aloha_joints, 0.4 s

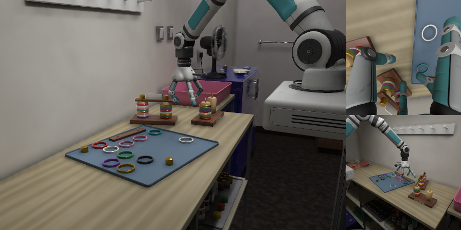R joints 24 37 96 -1 47 -49, 577 -229 147, -1 -1 -100, 90 44 -1, 62, tips 0 -39 141, 111 -36 131, 23 32 141, -23 31 141, -113 -36 129. Torso joints 741. Base. Camera 35 965 443, 43 -86 -27, -89 -45 0
[0.411, 0.642, 1.682, -0.019, 0.818, -0.856, 0.40, 0.000, -0.039, 0.141, 0.111, -0.036, 0.131, 0.023, 0.032, 0.141, -0.023, 0.031, 0.141, -0.113, -0.036, 0.129, 0.741, 0.000, 0.000, 0.000]

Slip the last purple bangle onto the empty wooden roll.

[0.232, 0.611, 1.738, -0.006, 0.798, -0.392, 0.39, 0.000, -0.040, 0.141, 0.113, -0.036, 0.129, 0.023, 0.031, 0.141, -0.023, 0.031, 0.141, -0.112, -0.036, 0.130, 0.741, 0.000, 0.000, 0.000]
